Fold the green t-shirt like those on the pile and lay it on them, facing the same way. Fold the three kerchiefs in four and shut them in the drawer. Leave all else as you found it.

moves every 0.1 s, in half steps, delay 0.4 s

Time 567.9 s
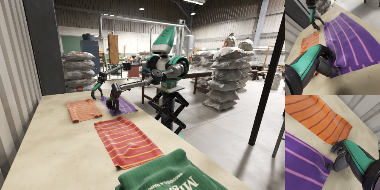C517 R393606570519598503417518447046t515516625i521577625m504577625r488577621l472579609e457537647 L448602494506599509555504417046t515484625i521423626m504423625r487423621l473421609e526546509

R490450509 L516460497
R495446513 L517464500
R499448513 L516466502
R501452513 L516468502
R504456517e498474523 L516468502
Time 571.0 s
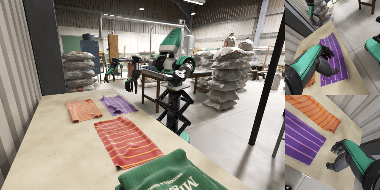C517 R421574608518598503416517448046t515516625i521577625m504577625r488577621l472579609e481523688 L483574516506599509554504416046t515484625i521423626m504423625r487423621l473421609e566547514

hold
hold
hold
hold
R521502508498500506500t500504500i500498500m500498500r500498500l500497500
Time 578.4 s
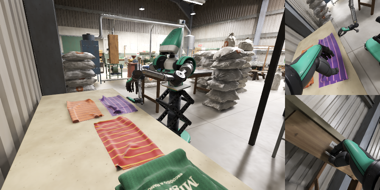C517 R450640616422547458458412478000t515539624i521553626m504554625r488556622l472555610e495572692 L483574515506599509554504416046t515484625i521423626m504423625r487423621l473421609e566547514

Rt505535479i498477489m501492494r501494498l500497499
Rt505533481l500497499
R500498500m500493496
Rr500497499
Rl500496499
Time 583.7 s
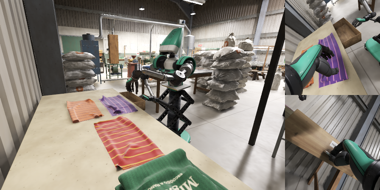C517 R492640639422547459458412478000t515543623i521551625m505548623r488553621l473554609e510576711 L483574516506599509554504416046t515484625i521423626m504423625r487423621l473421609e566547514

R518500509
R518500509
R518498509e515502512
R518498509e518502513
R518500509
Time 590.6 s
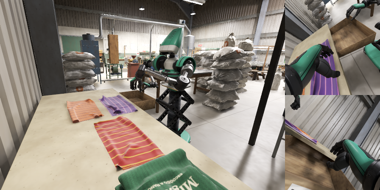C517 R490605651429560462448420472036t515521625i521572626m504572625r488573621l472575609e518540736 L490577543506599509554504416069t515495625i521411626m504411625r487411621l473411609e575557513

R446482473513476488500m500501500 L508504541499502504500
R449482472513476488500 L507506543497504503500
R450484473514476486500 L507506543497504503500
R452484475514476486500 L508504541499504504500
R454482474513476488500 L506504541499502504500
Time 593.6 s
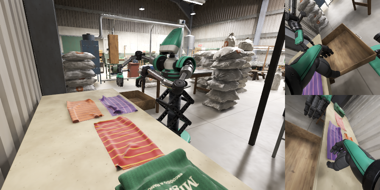C517 R445586616499599486525487404036t515521625i521572626m504573625r488573621l472575609e489509700 L499584590499600502547503412069t515495625i521411626m504411625r487411621l473411609e571566520

R502494490509484499500 L503500508
R503496493506488500500
hold
R501498498502498501500
hold
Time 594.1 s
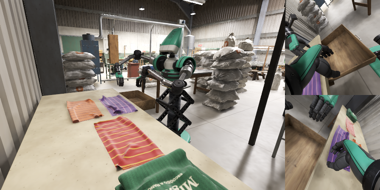C517 R445584613502600496544496411036t515521625i521572626m504573625r488573621l472575609e485507689 L500584593499600502547503412069t515495625i521411626m504411625r487411621l473411609e570566520

hold
hold
hold
R499500502
R499502502
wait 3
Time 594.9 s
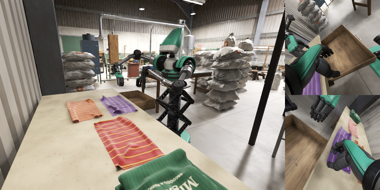C517 R445584612501600498547498412036t515521625i521572626m504573625r488573621l472575609e485507687 L500584593499600503547503412069t515495625i521411626m504411625r487411621l473411609e570566520

R499498502
R498496506
R495492513501500503500
R491486522500500504500
R490482532500502506500
R488478543502502507500
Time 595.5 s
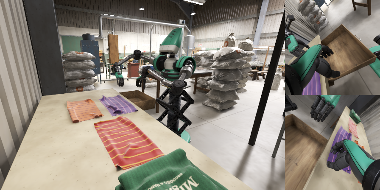C517 R444584613501600498547498412036t515521625i521572626m504573625r488573621l472575609e485507687 L500584593499600503547503412069t515495625i521411626m504411625r487411621l473411609e570566520

R485474550503502510500
R485470556503502510500
R487468563503502510500
R492470567503502510500
R493470570500502511500
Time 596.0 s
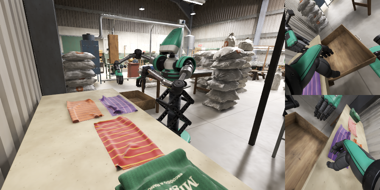C517 R441579622495600499546501411036t515521625i521572626m504573625r488573621l472575609e488504695 L500584593499600503547503412069t515495625i521411626m504411625r487411621l473411609e570566520

R498470572500500511500
R503472570498500510500
R509478567498500510500
R515484561496498509500
R521488551495496509500e539526555
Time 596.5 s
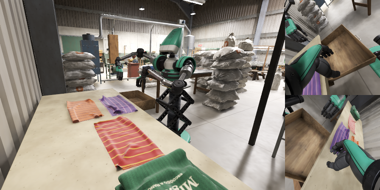C517 R438571641485599500544507411036t515521625i521572626m504573625r488573621l472575609e496502709 L500584593499600503547503412069t515495625i521411626m504411625r487411621l473411609e570566520

R526494540493492508500e538532551
R529498526490490509500e534544547
R521510523487502501500
R500540534479534475500
R485560535475552458500e510594519
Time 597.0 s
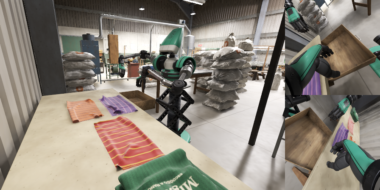C517 R443567656475597494546506412036t515521625i521572626m504573625r488573621l472575609e507509726 L500584593499600503547503412069t515495625i521411626m504411625r487411621l473411609e570566520

R480550520480542467500e505584510
R482534497484526479500e498566499 Le498500499
R484528479487518484500e489558489
R485522460487514484500e480558480
R488524448489510483500e476550474
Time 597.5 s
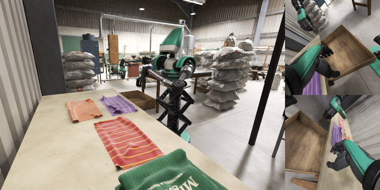C517 R443576662490598480521483404036t515521625i521572626m504573625r488573621l472575609e512530733 L500584593499600502547503412069t515495625i521411626m504411625r487411621l473411609e570566520

R489518440490506486500e468542466
R491510428492502488500e467532464 L500500500
R494504421495500490500e462524458
R496498415499498491500e460516453
R498492414500496494500e459508450
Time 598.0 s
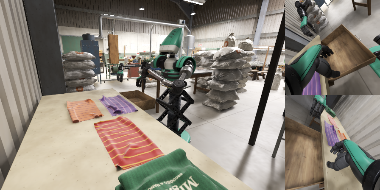C517 R440583651502595470506470405036t515521625i521572626m504573625r488573621l472575609e506545728 L500584593499600502547503412069t515495625i521411626m504411625r487411621l473411609e570566520

R498486414502496494500e460500448
R502482417505494498500e462492449
R502478422506494500500e463484450
R504476429507494503500e465478450
R504472433509494504500e471474453
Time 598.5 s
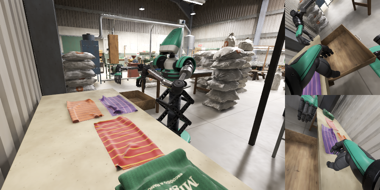C517 R439582628512595470506469405036t515521625i521572626m504573625r488573621l472575609e495549714 L500584593499600502547503412069t515495625i521411626m504411625r487411621l473411609e570566520

R504472439511496506500e474470456
R504474450510494508500e478470462
R514484475513482511500e485468473
R522496498515472512500e491468484
R524498511513468511500e493470489
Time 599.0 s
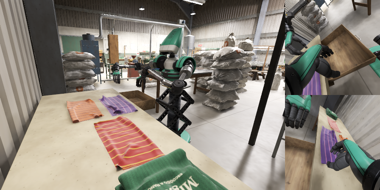C517 R439576609511597479512478403036t515521625i521572626m504573625r488573621l472575609e486542701 L500584593499600502547503412069t515495625i521411626m504411625r487411621l473411609e570566520

R520498514511470511500e498476495
R517498513510476508500e498480495
R513498511509482505500e498482495
R507498509507486505500e498486495
R506498507503490503500e500490500
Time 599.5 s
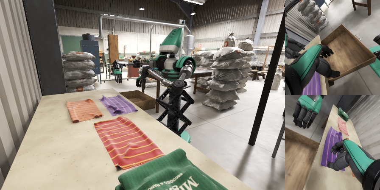C517 R444574608504600492536491407036t515521625i521572626m504573625r488573621l472575609e483534696 L500584593499600502547503412069t515495625i521411626m504411625r487411621l473411609e570566520

R503500503502494501500
hold
hold
hold
B501506500
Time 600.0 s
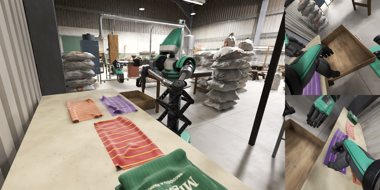C517 R446574610501600497547497412036t515521625i521572626m504573625r488573621l472575609e483531695 L500584593499600503547503412069t515495625i521411626m504411625r487411621l473411609e570566520

B503518500
B505533500
B508545500
B510553500
B510556500
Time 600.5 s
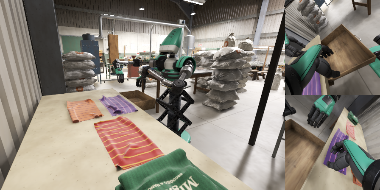C517 R446575608501600497547497412036t515521625i521572626m504573625r488573621l472575609e484531692 L500584591499600502547502412069t515495625i521411626m504411625r487411621l473411609e571566517

B509555500
B508548500
R500498504 B507538500
B505525500
hold
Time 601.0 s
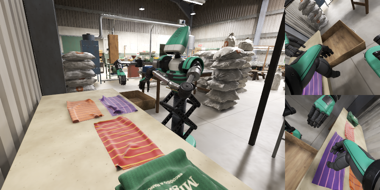C517 R456574579501600498547498412036t515521625i521572626m504573625r488573621l472575609e493531665 L510584563499600503547503412069t515495625i521411626m504411625r487411621l473411609e580566490

B504502500
B509501500
B515502500
B521503500
B526503500
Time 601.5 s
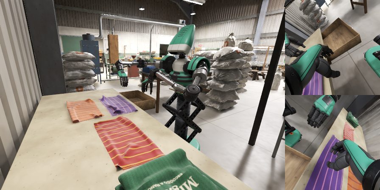C517 R459574569501600498547498412036t515521625i521572626m504573625r488573621l472575609e496531654 L513584552499600503547503412069t515495625i521411626m504411625r487411621l473411609e583566479

B530503499
B533504499
B536504499
B537504499
B537504499
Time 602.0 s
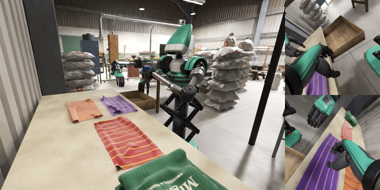C517 R449574561501600498547498412036t515521625i521572626m504573625r488573621l472575609e486531647 L503584545499600503547503412069t515495625i521411626m504411625r487411621l473411609e573566472

B536505499
B534504499
B531504499
B527503500
B522503500
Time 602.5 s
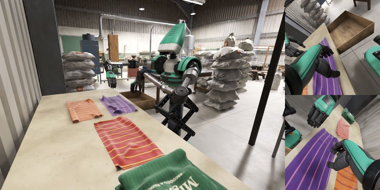C517 R432574551501600498547497412036t515521625i521572626m504573625r488573621l472575609e470531636 L486584534499600503547503412069t515495625i521411626m504411625r487411621l473411609e556566461

B516502499
B510501499
hold
hold
hold
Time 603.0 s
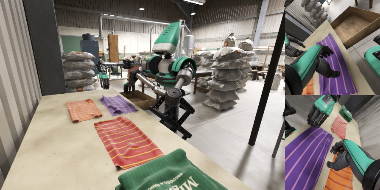C517 R421575543501600498547497412036t515521625i521572626m504573625r488573621l472575609e459531628 L474584526499600503547503412069t515495625i521411626m504411625r487411621l473411609e545566453

hold
hold
R502506494t500498500i500502500m500502500r500502500l501502500 L494502511
R508510490t500492500i500508500m500507500r500507500l501507500 L488504525
R511518487t500487500i500513500m500513500r500513500l500513500 L482506536
